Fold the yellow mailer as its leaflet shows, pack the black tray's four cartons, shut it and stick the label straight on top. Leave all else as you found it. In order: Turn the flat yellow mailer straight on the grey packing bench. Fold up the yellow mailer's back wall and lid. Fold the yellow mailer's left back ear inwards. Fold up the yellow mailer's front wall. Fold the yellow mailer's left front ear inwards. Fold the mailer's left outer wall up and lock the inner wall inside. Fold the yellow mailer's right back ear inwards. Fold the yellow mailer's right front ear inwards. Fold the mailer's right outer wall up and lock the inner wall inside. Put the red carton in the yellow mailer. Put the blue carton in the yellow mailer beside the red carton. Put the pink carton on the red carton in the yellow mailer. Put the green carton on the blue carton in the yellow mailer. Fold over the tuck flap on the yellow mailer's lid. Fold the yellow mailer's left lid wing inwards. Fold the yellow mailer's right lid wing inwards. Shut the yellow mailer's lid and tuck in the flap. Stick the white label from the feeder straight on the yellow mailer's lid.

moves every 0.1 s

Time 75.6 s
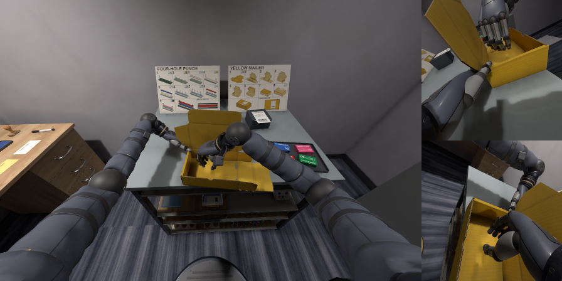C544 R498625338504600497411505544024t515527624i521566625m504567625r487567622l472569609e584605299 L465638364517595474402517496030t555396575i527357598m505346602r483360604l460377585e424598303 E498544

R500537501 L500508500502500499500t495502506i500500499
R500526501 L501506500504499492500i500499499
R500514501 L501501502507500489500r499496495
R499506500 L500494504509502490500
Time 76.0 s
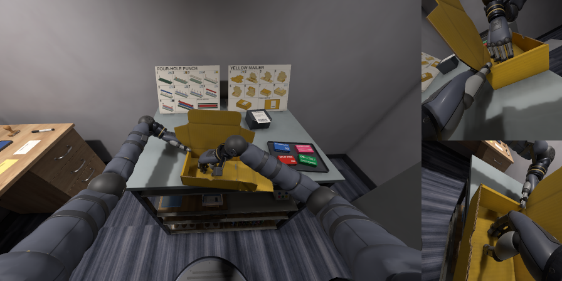C544 R497636338504600498410505544023t515527624i521565624m504566625r487567622l472569609e585610294 L466637365528594478404528497031t553397577i527356597m505346602r483359602l460377585e424601301 E498544

Ri501501501 L491493507511502492500
L479497510514500493500t500500501
Ri501502502 L465503508513494496500t503498496
Ri500503502m499501501 L452509505509489500500t504498494
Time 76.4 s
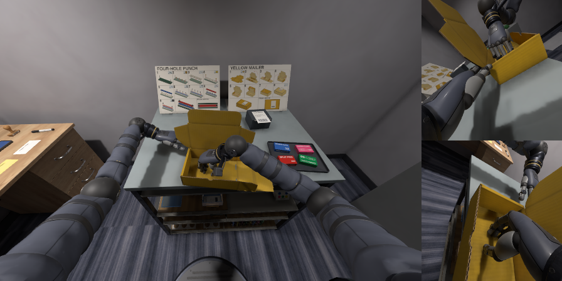C544 R497636338504600498410504544023t515527624i521564625m504566625r487567622l472569609e585610294 L460636368536593493407537502032t551398580i527356597m505346602r483358602l460377585e418603297 E498544

L450509502504488503500
R501505499i500504501 L457505500501491504500t502499497
R501499499i500505501 L465500489499495505500e475502483
R501490499i501506501m501500500 L468496473499498504500
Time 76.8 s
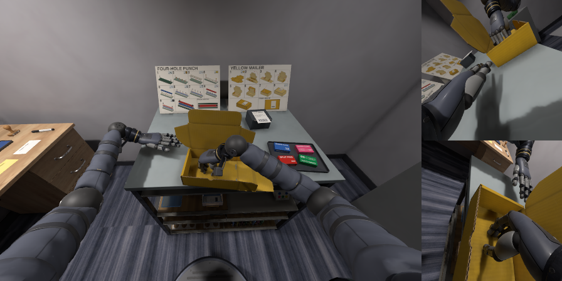C544 R498636338504600498411505544024t515527624i521565626m503567626r487567622l472569609e585609294 L439638367532595504406532490030t556396574i527356597m505346602r482358602l460377585e407605290 E498544

R505479499500499501500 L473491462500501504500
R511472497502498503500i500500499 L482485457500503506500
R529474495504496508500i500498499 L497476461499506511500
R549479493506494515500 L512465470498509517500
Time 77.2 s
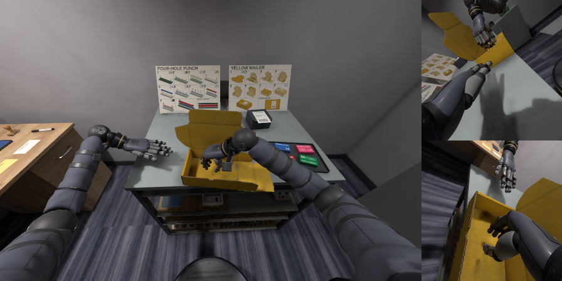C544 R504626337499600501409498541025t515527624i521568625m504566625r487567622l472569609e593607293 L431632351522598503403522494030t556396574i527356597m505346602r482358602l460377585e397609276 E498544

R562484493507493518500i500499500 L528457480498509521500e490478513
R566487494507493519500 L541455488499508522500e492466526
R565490497506493518500 L548464491500506519500e499464531
R564493500505494516500e537485450 L553478493500504515500e513474532
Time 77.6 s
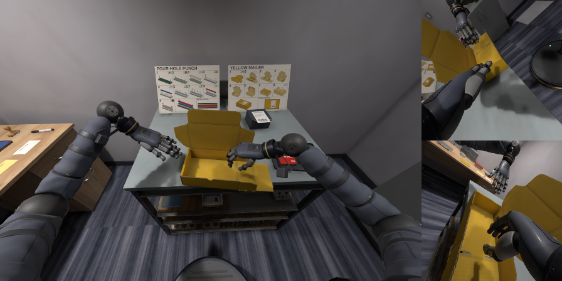C544 R529620335472595510410470530024t515527624i521567625m505566625r487567622l472569609e617602270 L444614344491600501401491505030t556396574i527356597m505346602r482358602l460377585e393597285 E498544

R562497506504496513500 L558488494501502513500e524483532
R560503513503498510500 L562494494501501512500e530485532
R550506516502499507500 L554500494501501509500e530490526
R534506514501500504500 L539506495500501506500
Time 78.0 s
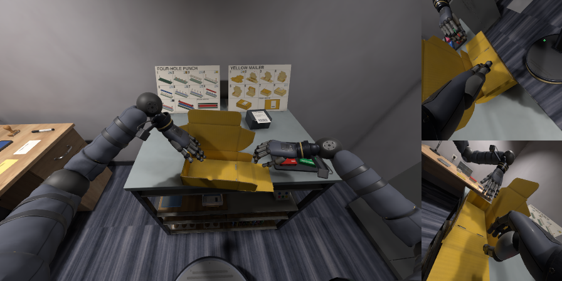C544 R553619339456589513415454525024t515527624i521567625m505566625r487567622l472569609e624599258 L469611341473596502404473507030t556396574i527356597m505346602r482358602l460377585e404590298 E498544

R516504509 L521516497
R504501504 L507529499
L500534500
R499500499500500500500 L499529500
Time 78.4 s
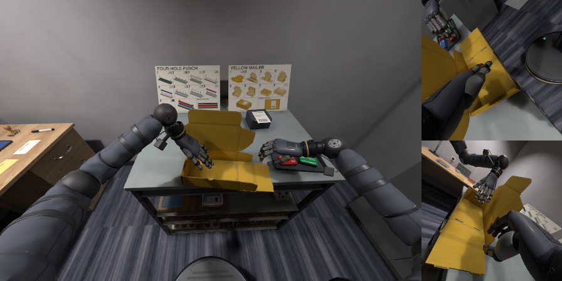C544 R558620342455588513415453525024t515527624i521567625m505566625r487567622l472569609e624599258 L475622340471596502405471508030t556396574i527356597m505346602r482358602l460377585e409595298 E498544

L500518500501500500500
L500508500
hold
R500500500
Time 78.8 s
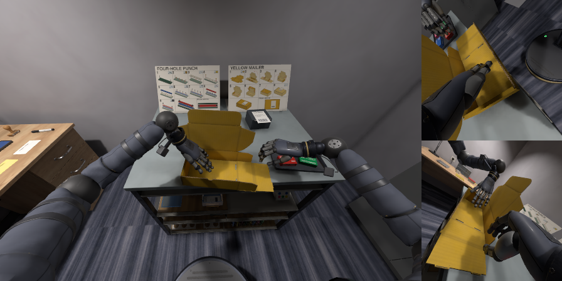C544 R558620342455588513415453525024t515527624i521567625m505566625r487567622l472569609e624599258 L474627340471596503405471507030t556396574i527356597m505346602r482358602l460377585e408597297 E498544

hold
hold
hold
L500499498
hold
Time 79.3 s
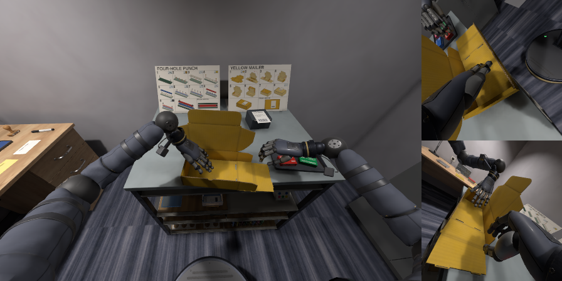C544 R558620342455588513415453525024t515527624i521567625m505566625r487567622l472569609e624599258 L474626340471596503405471507030t556396574i527356597m505346602r482358602l460377585e408597296 E498544

hold
hold
R500505509t500504500i500495500m499495500r500496500l500496500 L502508500500499500500
R501511520500501501500 L503516500500498500500
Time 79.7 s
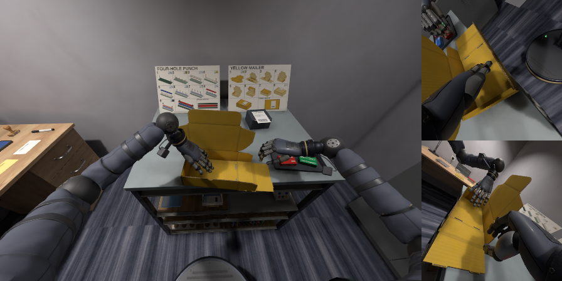C544 R558622345455588514415453525020t516529624i521565625m504564625r487565622l472567609e623600260 L475629340471596502405471506030t556396574i527356597m505346602r482358602l460377585e408597296 E498544

R501517532500501502500t499504500 L502521501
R501521539501501502500t500504499i500498499m500499499 L500521501
R495519534501501502500t500501500i500499500m501500500r500499500 L495518501
R488513525t500504499i500497499m500499499 L490513501
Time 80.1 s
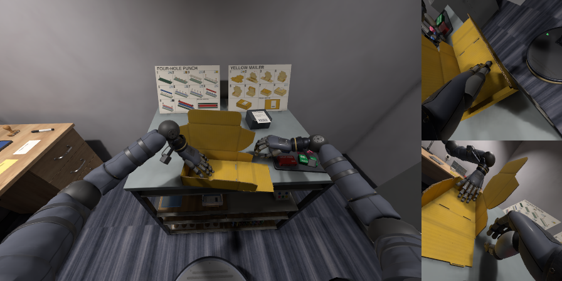C544 R557630359452586515418450526014t515532624i521561625m504562625r487563622l472565609e613606270 L474636340472596502404472506031t556396574i527356597m506343598r482358601l460377585e408600294 E498544

R481508516t501509498i499495499m500497500 L487511499
R477505509t501513496i499493498m500496499 L487511500m498504505r500498497
R481502493500499499500t500496501i500503501m500501501 L490509500m499504506r501499497
R486500475501497499500
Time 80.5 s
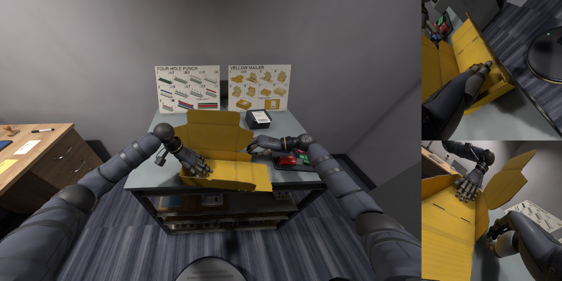C544 R548631359453587514417450525006t516538622i521558624m504560625r487562622l472565609e609608275 L471638340475597503404474506034t556396574i527355595m505339592r482354597l460377585e405601291 E498544

R485499462504496496500e518499473 Li500501501m499508510r501503503
R478498457508498493500 Li500501501m499510512r501501499
R469496461511506489500 Li500501501m499511513
R463494469513513488500e520487476 L495506500i500501501m498512514r501503501
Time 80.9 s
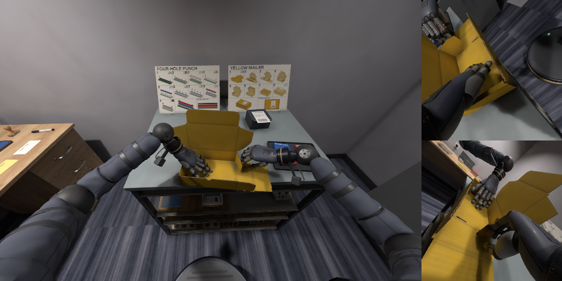C544 R538630343465590527412459522014t515532624i521561625m504561626r487562622l472565609e617607262 L471638341475597503403475506033t556396574i527356596m505340593r482355596l460377585e404602291 E498544

R462496484512516491500i500501500 Lm498514516r501501499
R464502499509516495500 Li500502502m499515517r500501500
R467504510507517497500m500501500 Lm499516517
R471504514506517497500 Lm499517518r500500502
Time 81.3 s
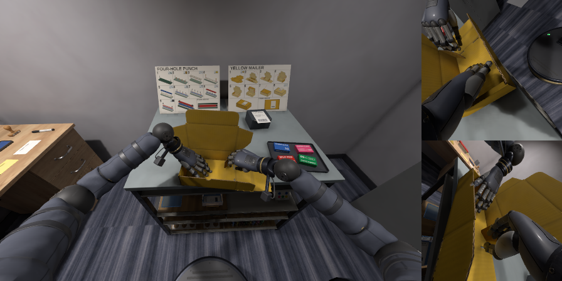C544 R524631343481587545416462538015t515531624i521562625m504562625r488561621l472565609e613612260 L471638341475597503403475506031t556396574i527357597m504342595r483356596l460377585e404602291 E498544

R476502515505517497500r500501500 Lm499517518
R480501515504516496500 Lm499517518r500501503
R487500511503512497500r500502500 Lm499518519r500500501
R494501506r500501500 Li500499500r500499500
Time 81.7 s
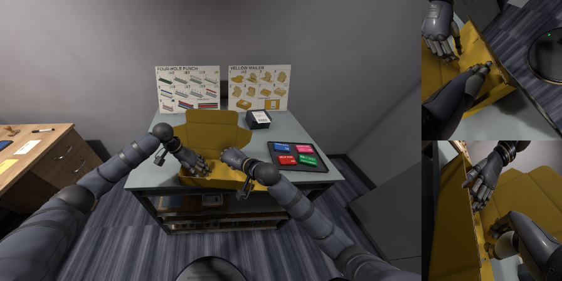C544 R518631348494585552424462552015t515531624i521562625m504562625r488562621l473563609e595626261 L471638341476597503403476506031t556396574i527358598m504343597r483356598l460377585e405602291 E498544

R504501500499499500500 Li500499499m500519519
R513500492497492503500 Lm500518518
R521499488494487505500 Li500499498m500519519
R527499487491483505500 Li500499498m500520519r500500499
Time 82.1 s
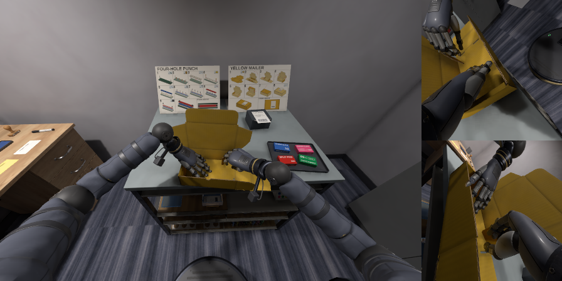C544 R523631344484587546419462544015t515531624i521562625m504562625r488563621l473565609e605620260 L471637341476597503403476506030t556396574i526358599m504344599r483355598l460377585e404602291 E498544

R530498489490482504500 Lm501521519
R533498491489483504500e534463499 Li501497496m501521519r500500499
R535497493488483504500e517481495 L495508500m501521519
R536496489488485504500e513486492 Lm501521519
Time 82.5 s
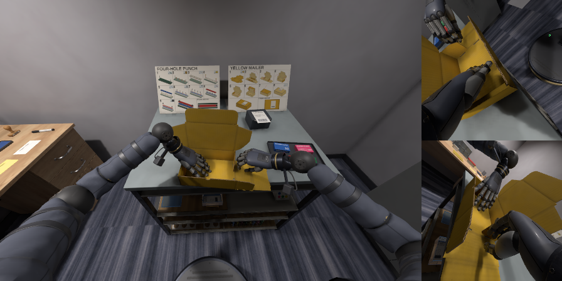C544 R535630339471591528412463530015t515531624i521562625m504562625r488563621l473565609e619605260 L471637341476597503403476506029t556396574i527358599m504345600r483355597l460377585e404602291 E498544

R539495480489489503500e518481484 Li500497496m501521519
R538497471491493503500 Lm501522520
R532497465493496502500
R522498460495498501500 Li500498498m500523520
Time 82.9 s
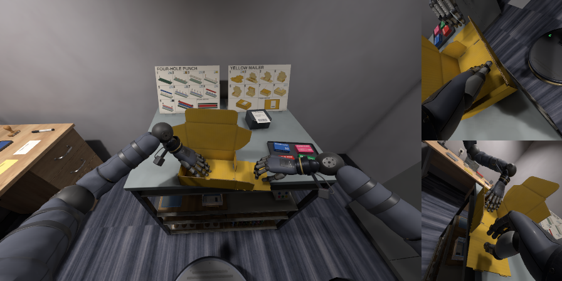C544 R552628325464593512411462525015t515531624i521562625m504562625r488563621l472565609e628595249 L471637341477597503403476506029t556396574i527358599m504346601r483355597l460377585e404602291 E498544

R508500456497500499500 Li500498497
R498501458498502497500e518455474
R494500467499502497500e513462482 Li500499498m501523520
R495500479499501498500e507476489 Li500501500
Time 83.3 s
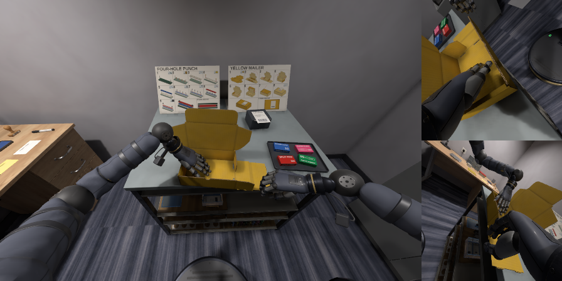C544 R552628308467594511410465527015t515531624i521562625m504562625r488563621l472565609e636578238 L472637341477597503403477506030t556396574i527356596m504346601r483355597l460377585e404602292 E498544

R498500491 Li500501501
hold
hold
hold
R499501501
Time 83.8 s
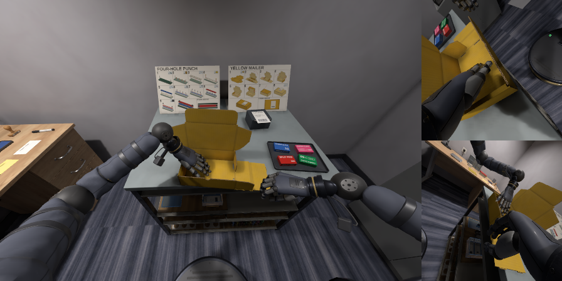C544 R552628307467594510410466528015t515531624i521562625m504562625r488563621l472565609e636576236 L472637341477597503403477506029t556396574i527357597m504346602r483355597l460377585e404602291 E498544

R495501501
R487500500 Lm501523520
R480500501
R477500502500499500500
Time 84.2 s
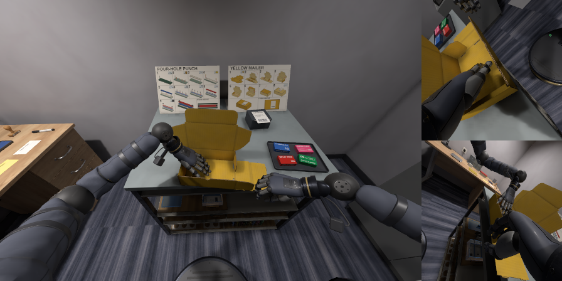C544 R546628307468594510410466528015t515531624i521562625m504562625r488563621l472565609e636576240 L472637341477597503403477506029t556396574i527357597m504346602r483355597l460377585e404602291 E498544

R481500509500498500500 Lm501522519
R491500522500496500500
R497501534500493500500 Lm501522518
R495501541500491500500
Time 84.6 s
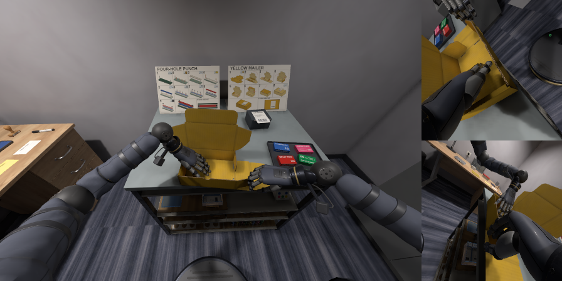C544 R542628317467594508408466520015t515531624i521562625m504562625r488562621l472565609e630591247 L471637341477597503403477506029t556396574i527357597m504347602r483355597l460377585e404602292 E498544

R486500541499490500500
R474499536500490500500 Lm501522518
R465500527499490499500
R461500516497491498500
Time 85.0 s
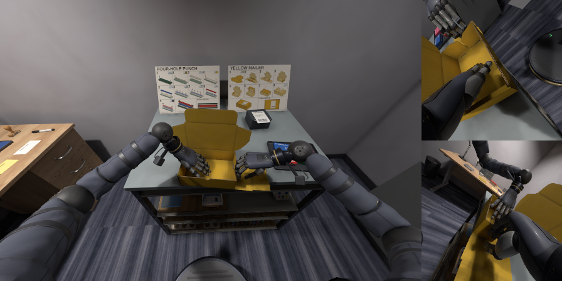C544 R531628329467594501406467507015t515531624i521562625m504561625r488563621l472565609e617604266 L471637341477597503403477506029t556396574i527357597m504347603r483355597l460377585e404602291 E498544

R463500506495493497500
R470500499495496496500
R477500494497497497500
R483500491498498498500 Lm500521517
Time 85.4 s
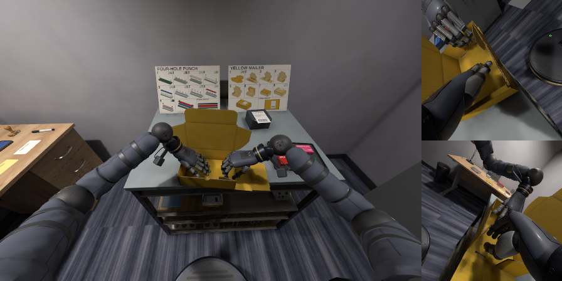C544 R519628328471595493404471502015t515531624i521561625m504562625r488563621l472565609e608608277 L472637341477597503403477506029t556396574i527357597m505347603r483355597l460377585e404602291 E498544

R489500492498499498500
R495500496 Lm500520517
R501500502500500500500
R508501508501501501500i501502501 Lm501520517
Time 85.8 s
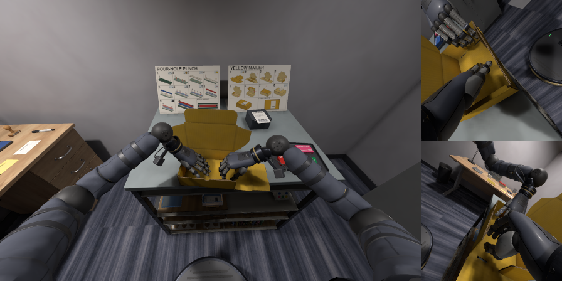C544 R518628327472596492404472502015t515531624i521562625m504562625r488563621l472565609e607608278 L471637341477597503403477506029t556396574i527357597m504347602r483355597l460377585e404602291 E498544

R516501510502502503500
R525501507504504504500 Lm501520517
R533501500505507506500
R540502489505511509500
